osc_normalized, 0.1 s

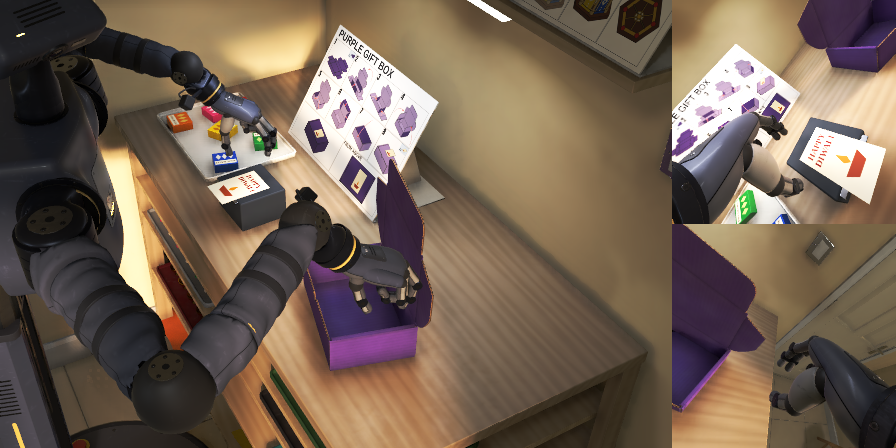R 532 -262 253, 10 1 -99, 99 3 10, 39, tips 15 20 124, 24 73 125, 6 74 125, -10 40 66, -22 39 60. L 392 389 132, 9 -5 -99, -96 26 -10, 71, tips 15 -4 124, 24 -90 125, 6 -90 125, -10 -40 66, -21 -39 59. Base. Camera 264 -1206 1178, 16 77 -62, 98 -20 0

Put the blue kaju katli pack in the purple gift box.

[0.000, 0.000, 0.000, 0.000, 0.000, 0.000, 0.20, 0.000, 0.000, 0.000, 0.000, 0.000, 0.000, 0.000, 0.000, 0.000, 0.000, 0.000, 0.000, 0.000, 0.000, 0.000, -0.051, 0.137, -0.001, 0.011, 0.025, 0.069, -0.49, 0.000, 0.000, 0.000, 0.000, 0.000, 0.000, 0.000, 0.000, 0.000, 0.000, 0.000, 0.000, 0.000, 0.000, 0.000, 0.000, 0.000, 0.000]
